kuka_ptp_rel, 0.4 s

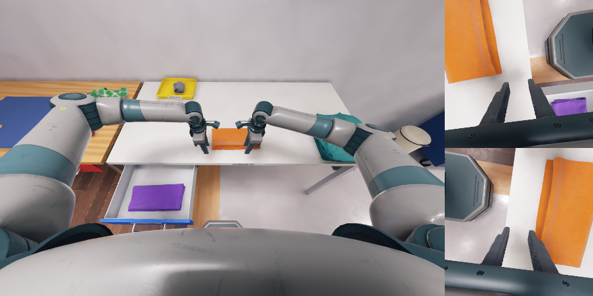R joints 59 35 -80 104 65 -82 -23, 552 -130 901, 1 10 -99, 100 0 1, 40. L joints 74 29 -101 102 72 -69 -13, 551 86 901, 1 -11 -99, -100 0 -1, 40. Torso joints 859. Base. Head 0 57. Camera 126 1 1570, 54 0 -84, 0 -100 0

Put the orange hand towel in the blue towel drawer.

R: PTP_REL {A1 -0.18, A2 0.21, A3 0.88, A4 -11.36, A5 1.03, A6 4.92, A7 -10.84}
L: PTP_REL {A1 -1.87, A2 -8.21, A3 1.22, A4 -14.94, A5 1.18, A6 1.83, A7 -6.37}
